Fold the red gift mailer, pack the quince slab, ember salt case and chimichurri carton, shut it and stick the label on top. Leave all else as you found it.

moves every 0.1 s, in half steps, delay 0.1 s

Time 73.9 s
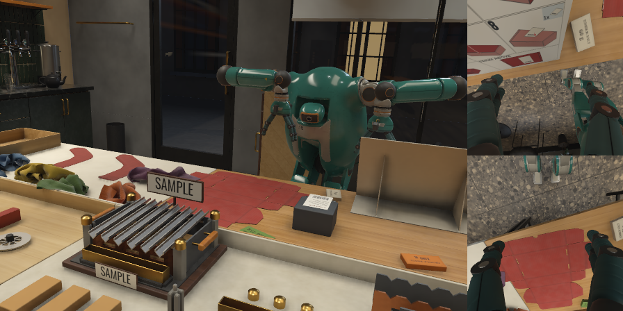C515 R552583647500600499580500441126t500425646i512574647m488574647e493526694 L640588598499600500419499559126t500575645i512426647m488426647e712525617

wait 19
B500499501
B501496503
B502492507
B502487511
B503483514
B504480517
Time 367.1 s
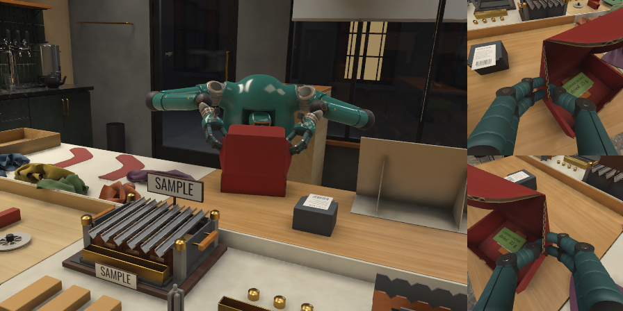C515 R494587611533561429411497455000t500494645i512509647m488507645e412560694 L559589604451561438423503564000t500508645i512492646m488494646e650569677

R537508504495522498500i500475487m500492497 L461506516495474504500t500477487i500522490e457530473
Li500523490m500516492
R513504502500498500500
hold
hold
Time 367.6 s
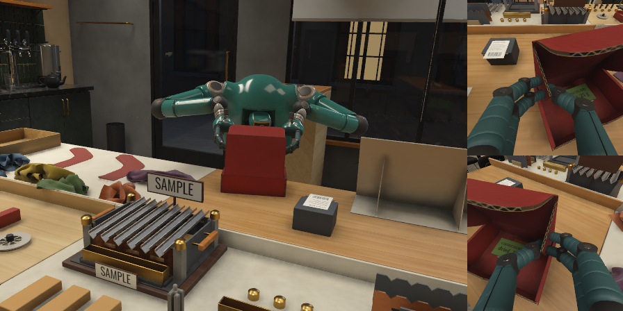C515 R499588612519558421403497475000t500494645i512513647m488507645e419566686 L554590606466558426410504544000t500507645i512488647m488495646e643574672

R517532524486494503500m500493498 L490528525486506503500
R520554546472494504500e497582533 L491552548472506504500
R518556545475492502500t500523486i500474490m500486493e499588539 L492552545475506502500
R511542526486492503500e500564532 L492538526486506503500
R508534516491494503500e500546525 L495530515490506501500
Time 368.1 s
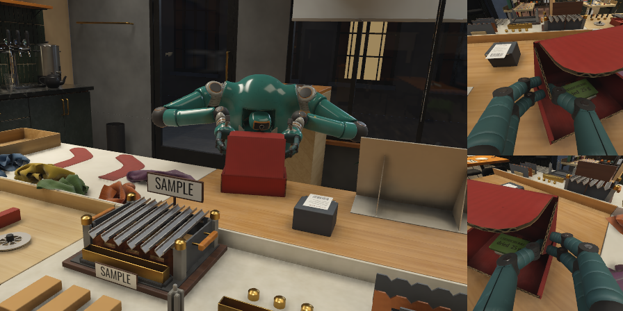C515 R500595618518545413403491476000t500495645i512514647m488507646e418579692 L555596612466545418410509543000t500507645i512488647m488495646e646584679

R508532516492494503500e500540525 L496530514492506501500
R508524510496494501500 L495520510496506499500i500526488
L493510505
hold
hold
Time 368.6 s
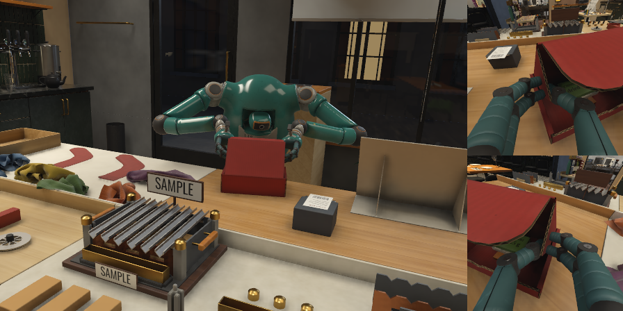C515 R500599621518538409404488476000t500495645i512513647m488507645e418587697 L555601615464538415410512543000t500507645i512488647m488495646e648589684

Rt500512494i500486496m500493497
Rt500501500i500499500m500499500
Rt500499500i500501500m500502500
Rt500498499i500502500m500503500
Rt500497499i500502499m500504499
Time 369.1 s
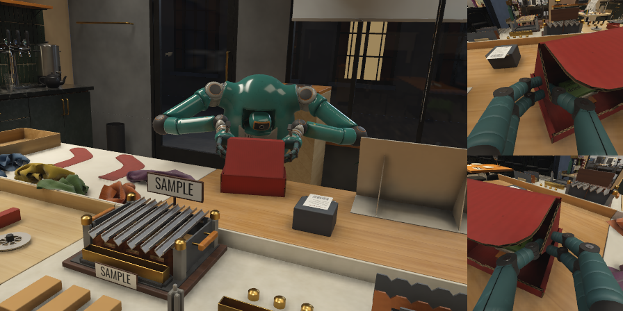C515 R501600621519538410404488475004t500492646i512517648m488509646e418587697 L555601615464538415411512543000t500507645i512490646m488494646e648589684

Rt500490500i500504499m500508500
R500502500t500481500i500512498m500516501
Rt500476500i500521497m500523501
Rt500473500i500530497m500527501
Rt500476500i500529497m500529499
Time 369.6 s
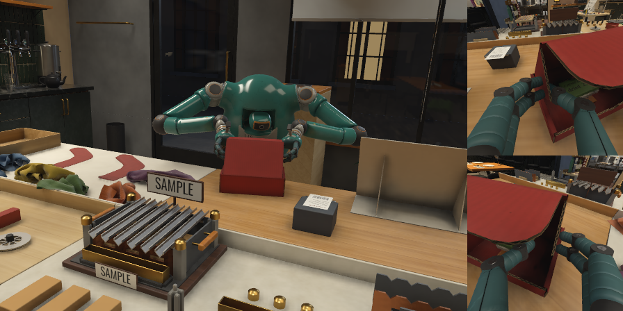C515 R501600621520539410404488474043t500471645i512534646m488528647e418587697 L555601615463539415411512544000t500508645i512490646m488495646e647589684

Ri500512500m500517500
Ri500500502m500508500
Ri500494502m500501500
Rm500499500
hold
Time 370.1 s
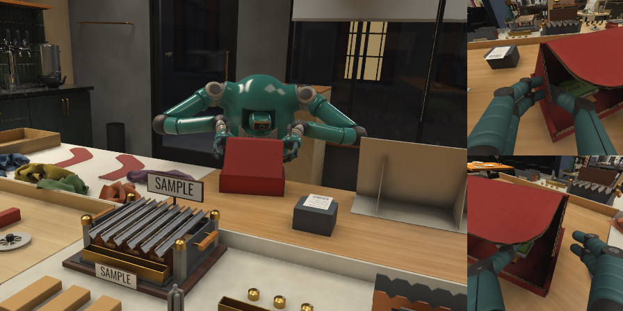C515 R501600621520539410404488474081t500452645i512550646m488549647e418587697 L555601615463539415411512544000t500508645i512490646m488495646e647589684

hold
R494494508500498500500
R487484524501494502500e483498523
R483478536503492501500e473492533
R480476539503490501500e466476531
R472472529507482508500e451434530
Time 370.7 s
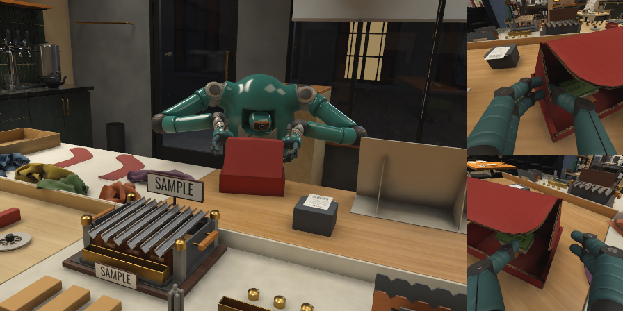C515 R499597626523540411405488470080t500451645i512548647m488548647e415586701 L555601615463539415411512544000t500508645i512490646m488495646e647589684

R463466515520470514500e441382531
R457458504527464516500e445350536
R458458502527464516500
R460460501526464514500
R460460501526466514500
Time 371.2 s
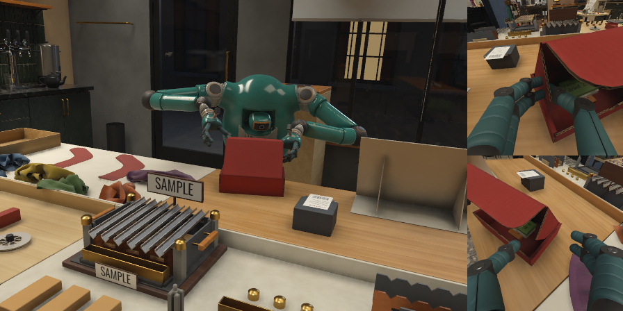C515 R490588631538557427418484444080t500451645i512548647m488548647e402557710 L554601615463539415411512544000t500508645i512490646m488495646e647589684

R460460501526466514500
R468462499526464514500e506464492
R509468484526462514500
R559474469526462514500 Lt500477486m500515493
R587482459527464516500
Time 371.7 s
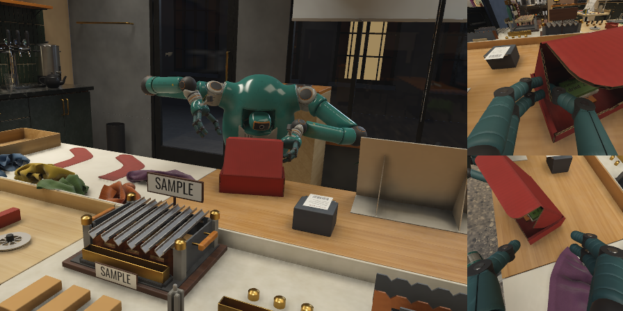C515 R483578630548577458443491418080t500451645i512548647m488548647e403544708 L554601615463539415411512544000t500508645i512490646m488495646e647589684

R592482455527464516500
R593482457525466517500
R594484459522466515500
R592484459522466515500
R589486463522468515500
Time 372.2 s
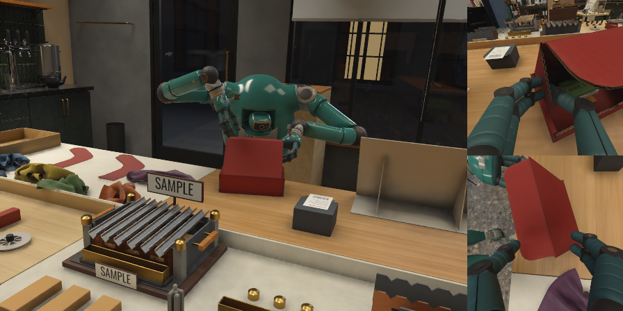C515 R507573620544590494474506404080t500451645i512548647m488548647e432546674 L554601615463539415411512544000t500508645i512490646m488495646e647589684

R582506473517478511500e622476455
R572530483508490506500
R545528490
R518512496498500501500
R501502497
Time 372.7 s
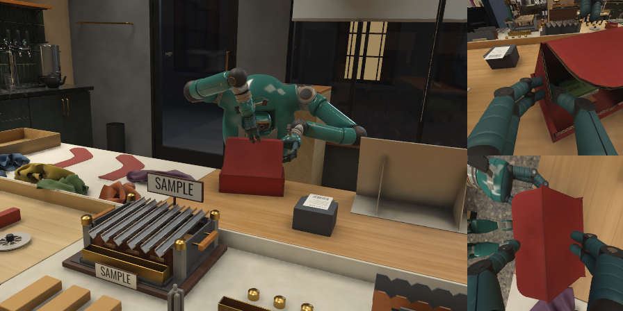C515 R527576615535592514491518402080t500451645i512548647m488548647e460542662 L554601615463539415411512544000t500508645i512490646m488495646e647589684

hold
hold
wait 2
R499498498
hold
hold
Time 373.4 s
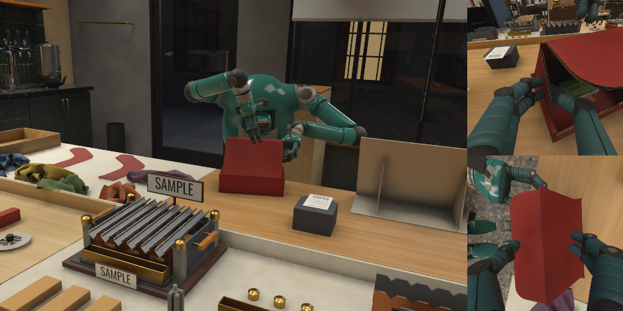C515 R527576614536593513491517402080t500451645i512548647m488548647e460542662 L554601615463539415411512544000t500508645i512490646m488495646e647589684

hold
R496512499 Lt500485492i500515494m500509496
R492524501 Lt500497499i500503499m500502499
R489528500500498500500 Lt500501500i500499500m500499500
R492526501 L501502502t500502500i500497500m500497500
R494518502 L508494516501504497500t500503500i500497500m500497500
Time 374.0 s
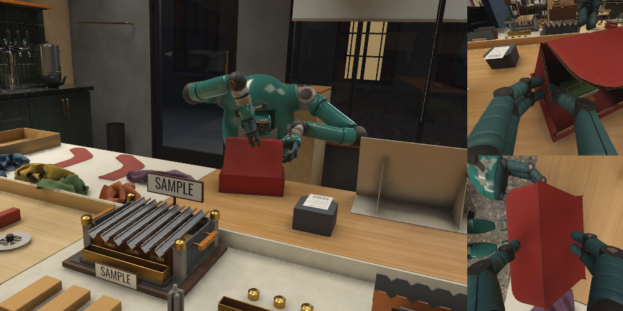C515 R526580614535593513491517402080t500451645i512548647m488548647e458545663 L554601615463539416411512544001t500509646i512489646m488493647e647589684

L513482531501506497500t500506500i500494500m500492500
R501502502 L518474540501508497500t500515499i500488500m500485500e532464512
R501504502 L522478539502510495500t500515499i500491500e539452516
R501504502 L536490523504526488500t500511499e563414535
R501504502 L550502510508544480500t500502500
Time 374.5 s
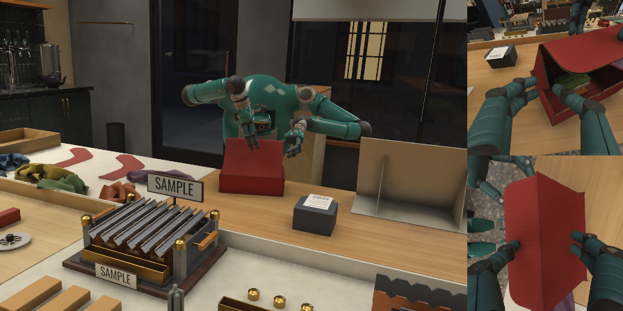C515 R525582615535593513492517402080t500451645i512548647m488548647e457546663 L558597623459541418414513550026t500523645i512479646m488481646e654582687

L554508504510550480500t500498500
R501504502t500499500 L552506503510548480500
L535506486509540482500
L510504461506534487500e482444472
R500504500 L490506446506530487500
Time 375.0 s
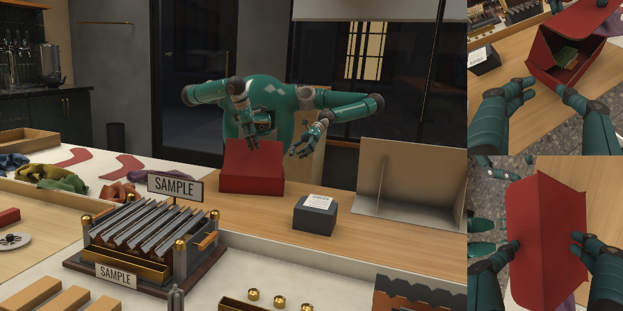C515 R526583615535593513492517402080t500451645i512548647m488548647e457547663 L570598624439556443444521580030t500525645i512477647m488477646e667550697

L484508442505530485500
R501502502 L479512440507536483500
R501502502 L475512435507540483500
L469514447506534487500
R500502500 L467522471
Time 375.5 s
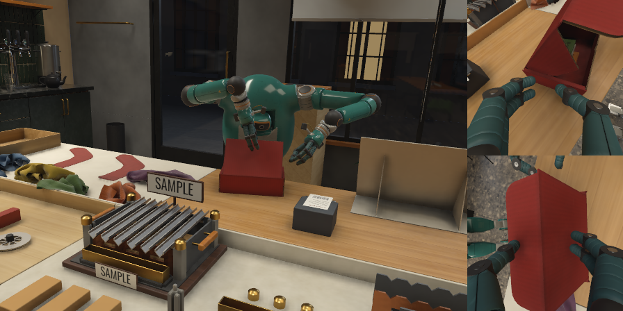C515 R526583616535593513492517402080t500451645i512548647m488548647e457547663 L565601609433567467475521594030t500525645i512477647m488477646e656552681

L470528487499504498500
L477530495
Rt500501501 L486528496
L495526498
L500520500
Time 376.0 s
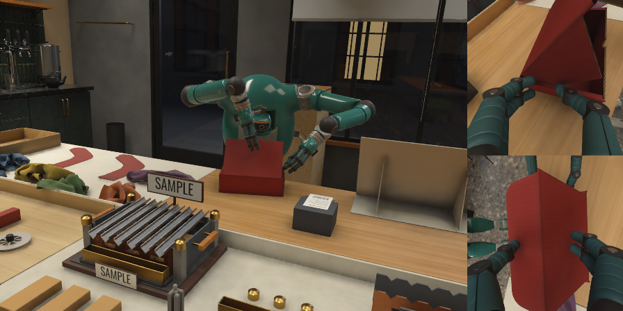C515 R526583616535593513492517402081t500450645i512548647m488548647e457547663 L558608604433569474483521596030t500524645i512477647m488477646e649558674

Rt500501500 Lt500501501
R499502498 Lt500502502
Lt500503502
Lt500504502
R501512502t500508500i500492500m500492500 Lt500504502
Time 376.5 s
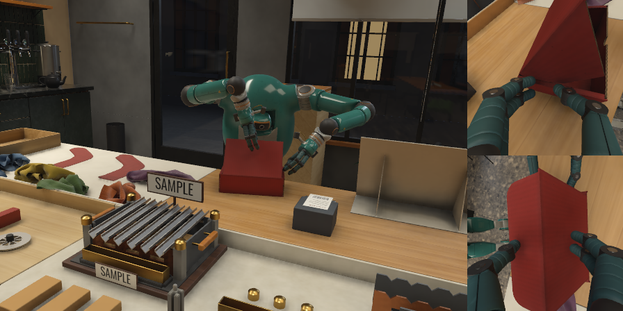C515 R526583616535593513492517402080t500451646i512548647m488548647e456547663 L558609605432569474483521596027t500521644i512477647m488477646e649559674

R498532507498500501500t500503500i500497500m500497500 Lt500505503
R497542510490500501500t500512499i500490500m500490500 L497514499
R499536509477500502500t500509499i500494500m500494500 Lt500506502
R498526507469500502500t500505500i500497500m500496500 Lt500506502
R499522504469500502500t500502500e460500514
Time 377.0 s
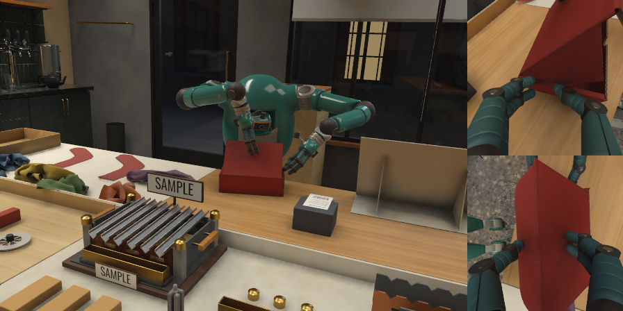C515 R526590618535594502492505400065t500458645i512539647m488542646e451551664 L558608605432569473483521596028t500522645i512477647m488477646e649559674

R499518503469500502500t500506500i500496500m500494500 Lt500507502
R499516504469500502500
R498516505469500502500 Lt500508502
R499516503467500503500
R498518501470500504500
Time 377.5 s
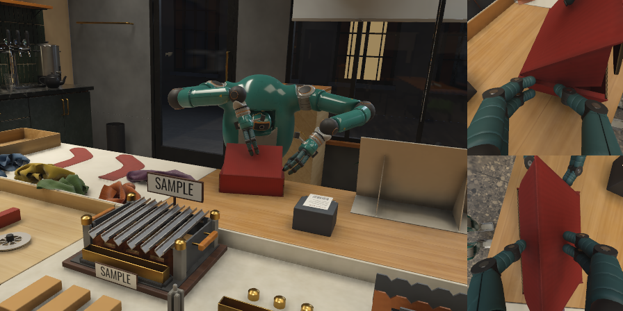C515 R526594620533591475492476403057t500462645i512536647m488536647e441552668 L558608604432569473483521596028t500522645i512477647m488477646e649559674

R498518501472500504500t500499500i500502500m500502500 Lt500508502
R497514499479500501500
R499508496489500500500 Lt500509502
hold
Ri500501500m500501500
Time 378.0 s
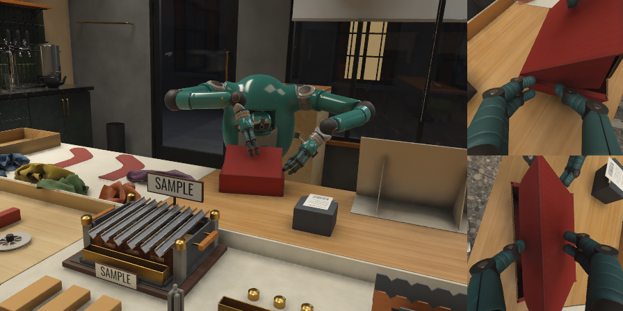C515 R526596620531586459492459409060t500460645i512537647m488537647e437554671 L558608604432569473483521596029t500523645i512477647m488477646e649559674

R499502498500500500500 L499502498500500500500t500509503
hold
hold
Lt500506501
Rt500502501 Lt500505501
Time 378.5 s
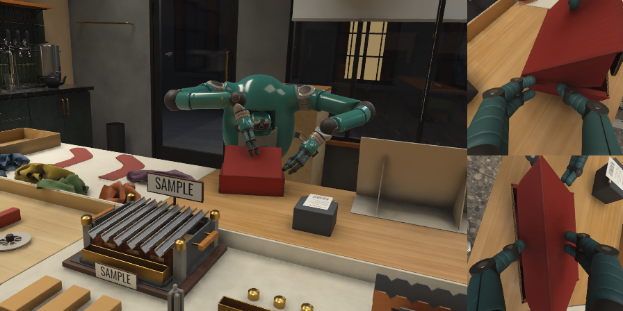C515 R526597620531586459493460409061t500460645i512538647m488538647e437554671 L558608604432569473483521596032t500527647i512477647m488477646e649559673

L499508503
L499514503t500504500
R500502494t500503500 L499518503t500503500
R497502486500496500500 L501518502
R493502481498494501500 Lt500503501
R495502485498496501500t500503499
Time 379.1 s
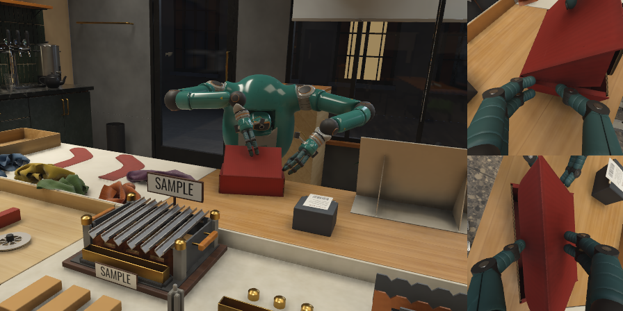C515 R526596619532586460494460409061t500460646i512538647m488538647e437554671 L558608604432568473483521596031t500525645i512477647m488477646e649559674

Rt500504499
hold
Lt500503501
hold
hold
R496512495503500501500
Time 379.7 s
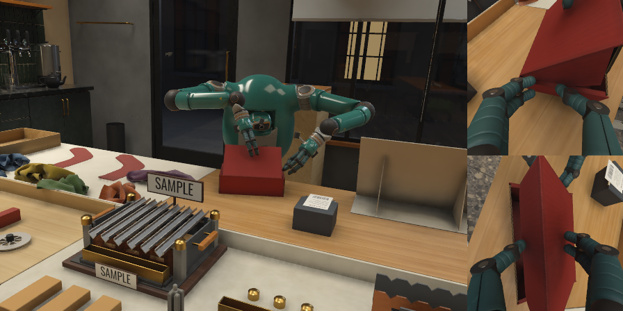C515 R525596618533586460495459409060t500461645i512538647m488538647e437554671 L558608604432568473483521596031t500525645i512477647m488477646e649559674

R495522498506498500500 Lt500503501
R496526501506498500500
R499524504 Lt500502501
R499520503503500501500 L502516499
Rm500497500
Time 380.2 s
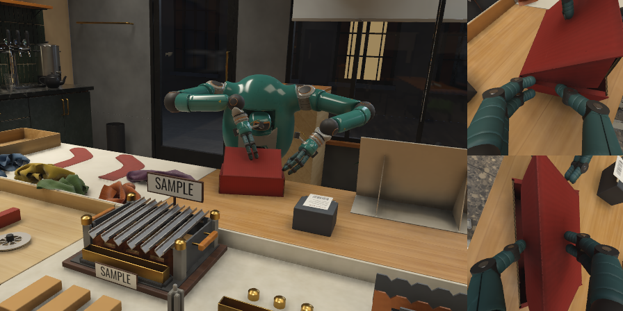C515 R525600619533587463496462408062t500461645i512538647m488541646e437556671 L558608604432568473483521596030t500525645i512477647m488477646e649559674

Rt500503500m500496501
Rm500495501
Rm500494501
R499514498508500499500t500504500
R499518498513500500500m500493501
R499520498515500501500m500493500 Lt500502501
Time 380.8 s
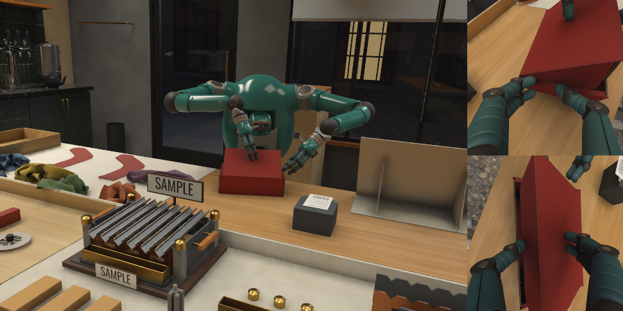C515 R525601620533587464496463407062t500460646i512538647m488540647e437556671 L558608604432568473483521596030t500524645i512477647m488477646e649559674

R499520498515500499500t500505500
R499518498510502499500
R499512496506502500500t500506499m500494500
Rm500494500
Rt500507499
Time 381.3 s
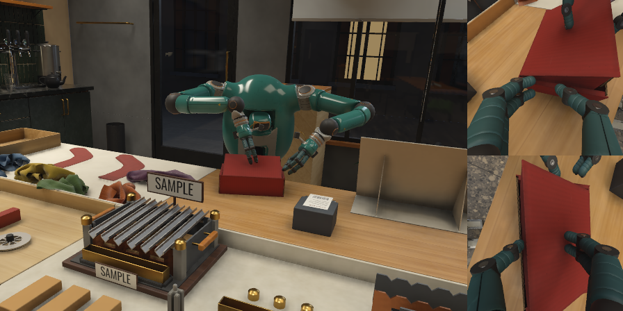C515 R525603620533590471496470405063t500459646i512538647m488539646e438557670 L558608604432568473483521596030t500524645i512477647m488477646e649559674

R497508499506500500500t500508499m500493500 L501514497
R498506513519500500500 L499504498501496497500
R499506528532500500500 L499492496501494497500
R500504532538500499500m500491500 L501482497499494498500t500501501
R502502529540500499500t500498500m500493500 L507474502497494499500
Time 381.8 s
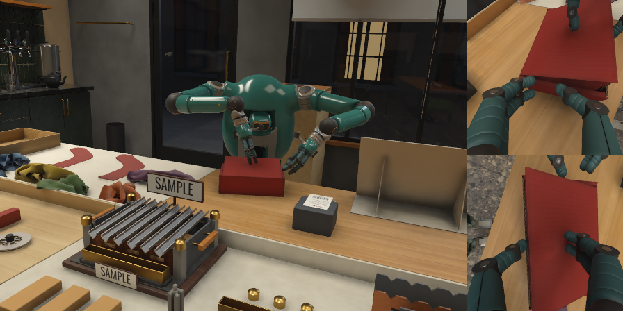C515 R525604623533592481496481402056t500465645i512538647m488538647e439557670 L558608604433569473481520596031t500525646i512477647m488477646e649558673

R502504523540500499500t500496501 L522474509t500499500
R503508516537500498500t500495501 L534478513t500498499
R502514512535500498500m500497499 L541480515
R501518510534500499500t500498500m500499500e526508491 L541480515
R500514506521500499500m500501500 L541478515
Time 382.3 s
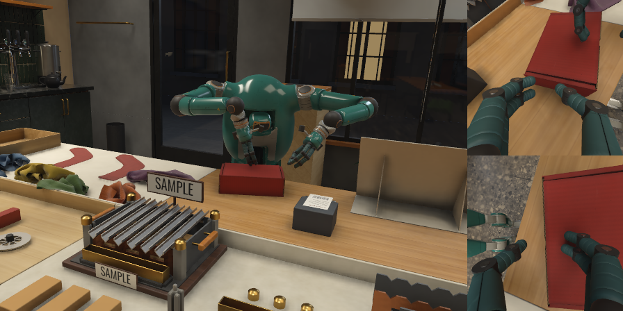C515 R525605629535593513496515401057t500462646i512538647m488533647e445559667 L565601606434569470478521595030t500524646i512477647m488477646e654554678

Rm500503501 L541480515
Rm500504501 L525488510502500499500
Rm500505501
R500508500m500505501
Rm500506501
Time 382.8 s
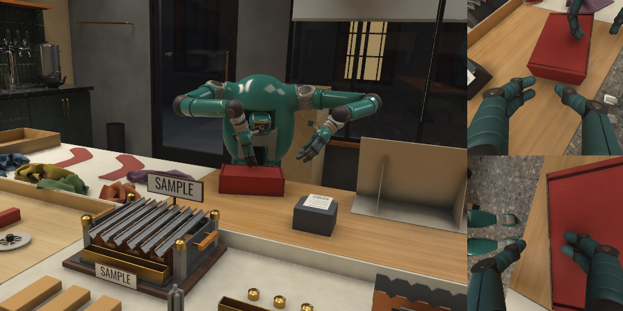C515 R525606630535591520497523403058t500461646i512538647m488533646e447559666 L572597609434569470478520595029t500524645i512477647m488477646e659550684

Rm500507502
Rm500508502
R497498499t500508500i500492500m500493501 L505502483488498496500
R495478493501496502500t500512500i500488500m500489501 L511502458467496490500
R491464486498490501500t500512500i500488500m500488500 L515502440452496485500e500494500
R490460482494486502500t500513500i500488500m500488500 L517502435448496484500
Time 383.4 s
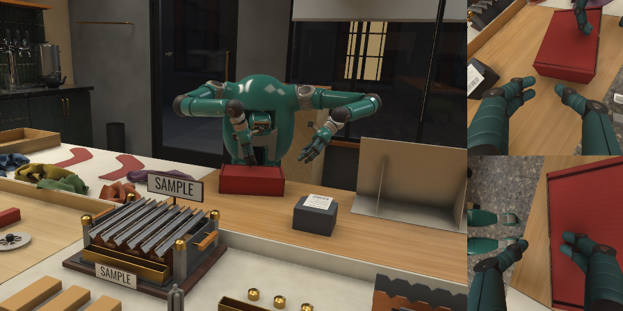C515 R525604629534592521497523403047t500467646i512532647m488529647e448558666 L574597605437568462478532592029t500524645i512477647m488477646e659551684

R481472477492482503500t500512500i500488500m500495500 L517500433446496485500
R479480469491476503500t500506500i500495500m500495500 L515504433446494485500
R475488464489474506500t500505500i500494500m500496500 L515504433446494485500
R475490464487472507500t500506498i500496499m500494499 L515502433447496487500
R473490465489472506500t500502500i500497500m500498500 L514502431446496485500
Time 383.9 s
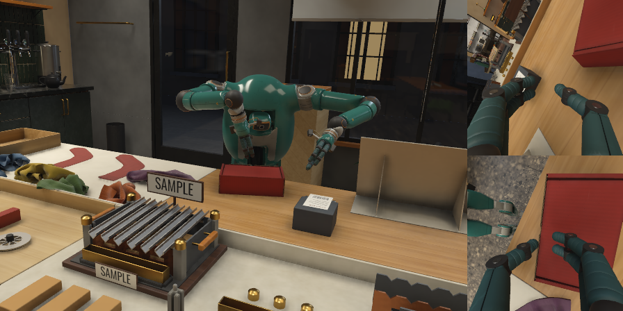C515 R520597622528594520515516402021t500481646i512519647m488518647e451553664 L578597586448549430483574565029t500524645i512477647m488477646e657555682

R475488464489472504500 L515502429446494485500
R475490464487472505500 L517502428446494485500
R473490465487472507500 L519502428446494485500
R473490465489474506500 L519512432449494486500
R473490465489474506500 L515530440458494489500
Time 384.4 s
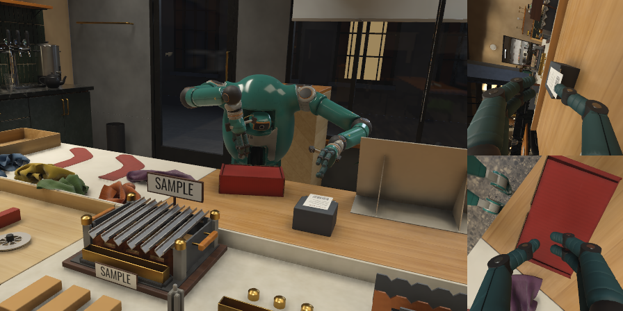C515 R512594613519597515540507409016t500483646i512516647m488516647e456549663 L582597567456516412494598521029t500524645i512477647m488477646e649582681

R473488465487472505500 L507556453472494493500
R473488465487472505500 L499580466
R480492473491478503500 L495574480
L497534491
R499500498 L499508498
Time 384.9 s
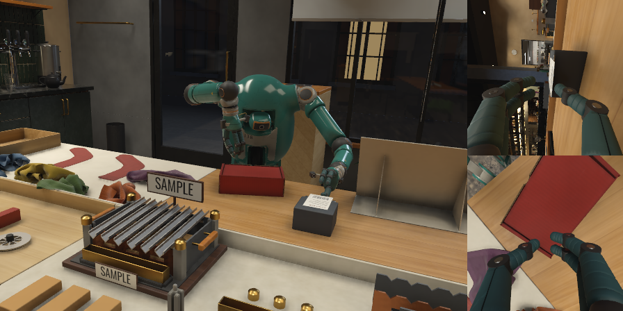C515 R505591604512599509561500421016t500483646i512516647m488516647e460545662 L584612556458500409500600500029t500524645i512477647m488477646e629603680

R500500500
hold
L497504491t500495500i500505500m500505500
L491512475
L488512466t500495500i500505500m500505500
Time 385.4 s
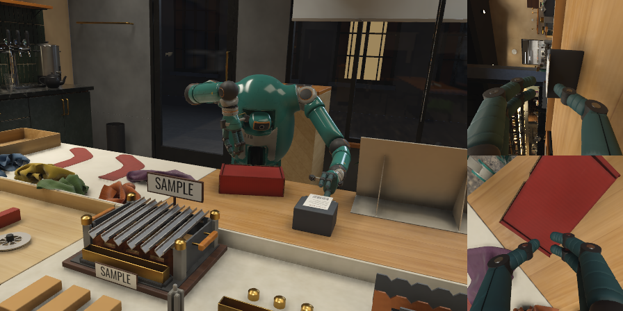C515 R505591603511599509561500421016t500483646i512516647m488516647e460545662 L583614554459500409500600500025t500522645i512479647m488479647e628603679

L489506468t500495500i500505500m500505500
L488502470t500495500i500505500m500505500
L488500472t500495500i500505500m500505500
L491500480t500495500i500505500m500505500
L495500491t500495500i500505500m500505500
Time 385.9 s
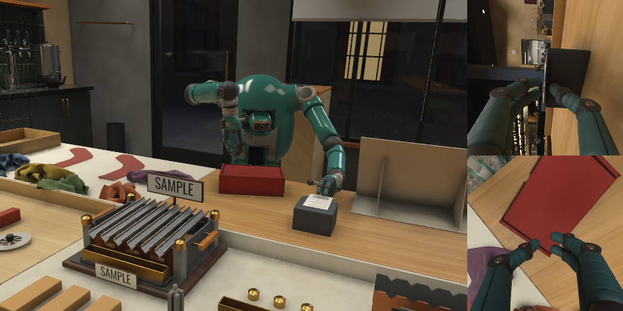C515 R505591603511599509561500421016t500483646i512516647m488516647e460545662 L580615546459500409500600500011t500514645i512486647m488486647e618599671

Lt500495500i500505500m500505500
Lt500495500i500505500m500505500
L502500499t500495500i500505500m500505500
Lt500498500i500503500m500503500
Lt500498498i500502498m500502498
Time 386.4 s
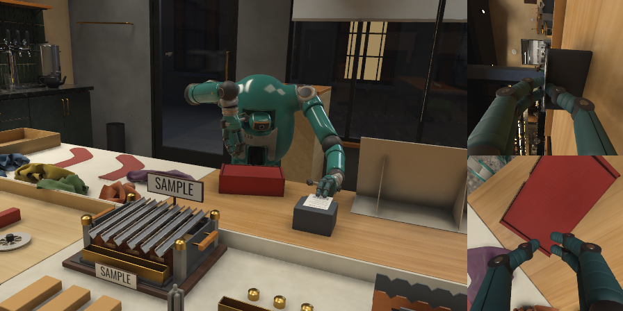C515 R505591603511599509561500421016t500483646i512516647m488516647e460545662 L579615545459500409500600500000t500507646i512492647m488492647e616598670

Lt500494496i500505497m500505497
Lt500491495i500507496m500507496
Lt500492496i500506497m500506497
hold
Lt500493497
hold
Li500506498m500506498
hold
L503494501
L504484505
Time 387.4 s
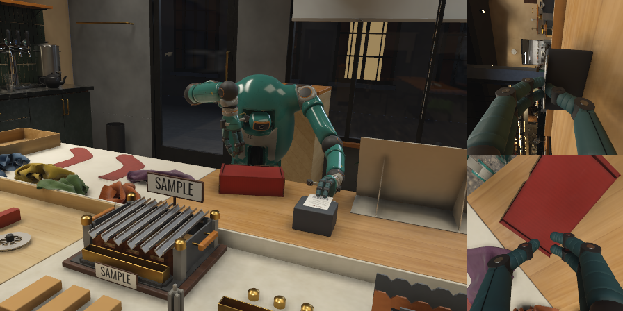C515 R505591603511599509561500421016t500483646i512516647m488516647e460545662 L579615545459500409500600501000t500506645i512493646m488493646e616598670

L505466509
L505444515
L503426516
L503420514
L501438510
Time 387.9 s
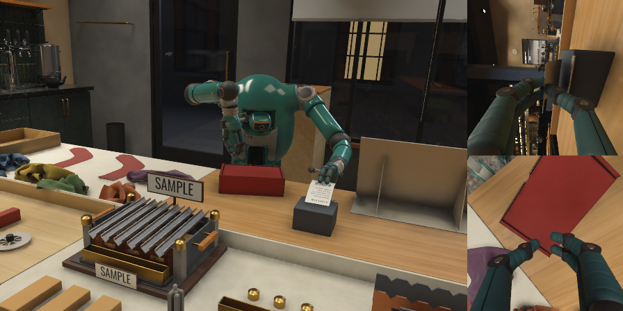C515 R505591603512599509561500421016t500483646i512516647m488516647e460545662 L581601548459500409500600500000t500506645i512493646m488493646e626595672

L499470504
hold
hold
hold
R501500497496494499500 L470498534502496499500
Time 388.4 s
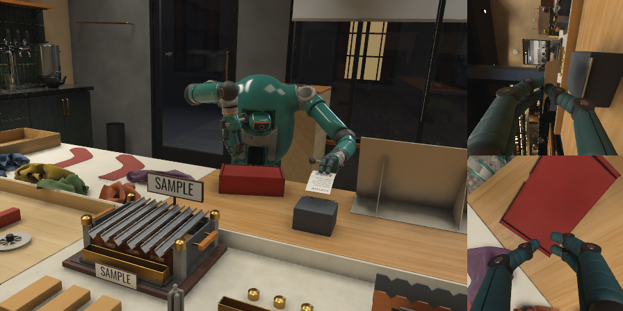C515 R505591603511599509561500421016t500483646i512516647m488516647e460545662 L581595549459500409500600500000t500506645i512493646m488493646e631591672

R502500495491490499500 L441498567504490499500
R504502494490490497500 L429498582504488499500e500552536
R504502494492490496500 L428496580504488499500e488546527
R504502492492490496500 L430496578504488501500e476544523
R504500492490488497500 L430496578504488501500e467544520
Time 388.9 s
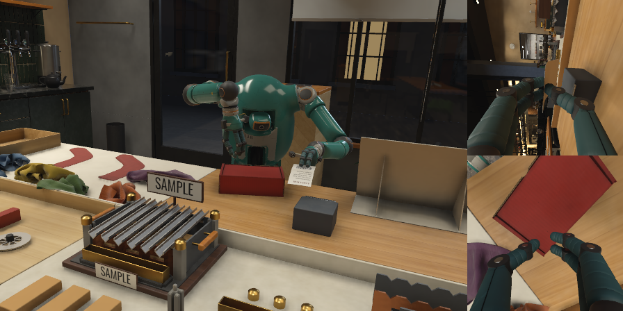C515 R506591602513599503568493427016t500483646i512516647m488516647e458546662 L565595566467504406501600504000t500506645i512493646m488493646e631601679

R502500495490488497500 L428498578504486499500e457544517
R502502495490490497500 L428500578504486499500e448542516
R504502492490490497500 L430496578504488499500e441540514
R504502492490490497500 L432498577504488501500e437536514
R502502495493490498500 L430500578504488501500
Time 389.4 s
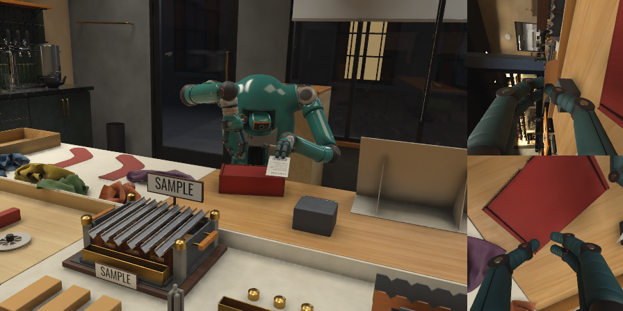C515 R507592600516599496575485435016t500483646i512516647m488516647e456547663 L546594588479508403501600508000t500506645i512493646m488493646e619612684

R502500495492488496500 L429496576504488499500
R502504495490488497500 L429498576506486498500
R502502493490490497500 L430496578504486499500e414520513
R504500494490490497500e491496503 L430496578504488501500e414514515
R504502494492490496500 L434498572504488501500e417510518
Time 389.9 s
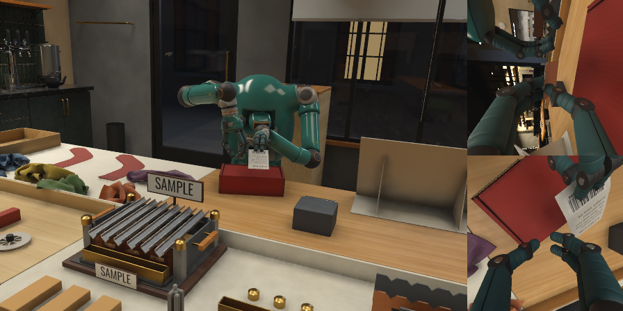C515 R508592598519598489580478444016t500483646i512516647m488516647e453548664 L527593609491512401501599512000t500506645i512493646m488493646e598620688

R501500497495494498500 L458498544
hold
hold
L501502497
hold
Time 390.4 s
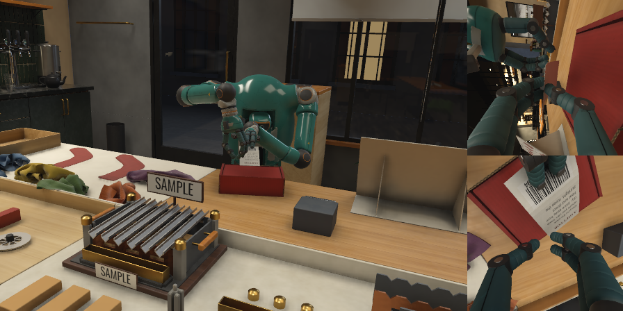C515 R508592597521597487582475448016t500483646i512516647m488516647e451548664 L520593617495514401500599514000t500506645i512493646m488493646e586621690

hold
hold
hold
hold
R518510502 L499518498513504500500
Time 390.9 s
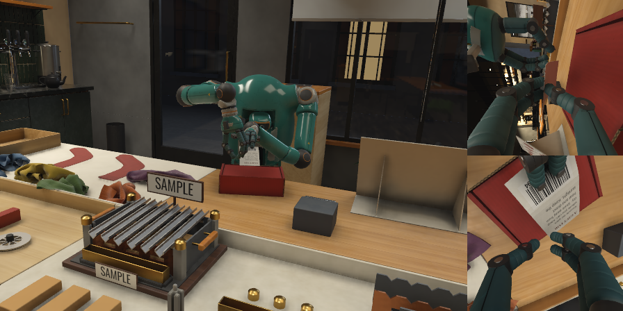C515 R508592597521597487582475448016t500483646i512516647m488516647e451548664 L520593617495514401500599514000t500506645i512493646m488493646e586621690

R535520503 L499536498525510500500
R544524504 L500536500534508501500
R543522502 L501528502538504499500
R541524503 L497522503540502499500
R539522503 L499520503538500499500e469484485
